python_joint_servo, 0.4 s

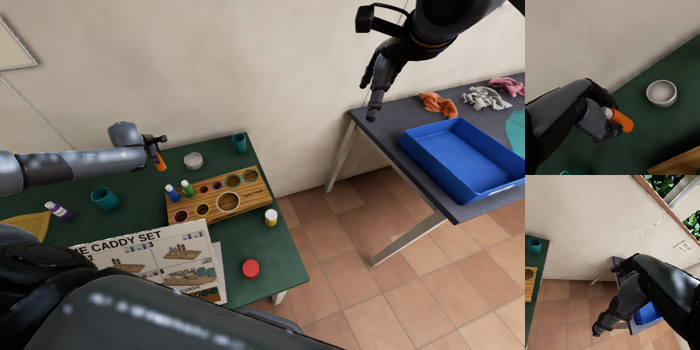R joints 77 58 -41 103 -114 97 -127, 551 -84 497, 0 0 -100, 100 0 0, 96, tips 17 -13 122, 29 106 123, 6 107 125, -18 107 121. L joints 20 89 -56 95 38 -39 87, 532 563 147, 0 0 -100, -78 -63 0, 25, tips 17 -26 123, 25 -67 124, 6 -67 124, -14 -42 57. Torso joints 804. Base. Head 16 52. Camera 123 21 732, 59 17 -79, 28 -96 0
right.servo_j([1.341, 1.010, -0.710, 1.795, -1.993, 1.685, -2.214])
right.gripper.move(0.096)
right.move_thumb(0.017, -0.013, 0.122)
right.move_index(0.029, 0.106, 0.123)
right.move_middle(0.006, 0.107, 0.125)
right.move_ring(-0.018, 0.107, 0.121)
left.servo_j([0.352, 1.550, -0.979, 1.660, 0.655, -0.684, 1.511])
left.gripper.move(0.025)
left.move_thumb(0.017, -0.026, 0.123)
left.move_index(0.025, -0.067, 0.124)
left.move_middle(0.006, -0.067, 0.124)
left.move_ring(-0.014, -0.042, 0.057)
torso.move(0.804)
base.move(0.000, 0.000, 0.000)
head.move(0.282, 0.907)

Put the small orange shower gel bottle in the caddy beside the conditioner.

right.servo_j([1.338, 1.011, -0.710, 1.797, -1.993, 1.683, -2.214])
left.servo_j([0.395, 1.507, -0.988, 1.774, 0.594, -0.822, 1.588])
left.gripper.move(0.010)
left.move_thumb(0.017, -0.036, 0.120)
left.move_index(0.024, -0.062, 0.123)
left.move_middle(0.006, -0.061, 0.123)
left.move_ring(-0.013, -0.042, 0.058)
torso.move(0.805)
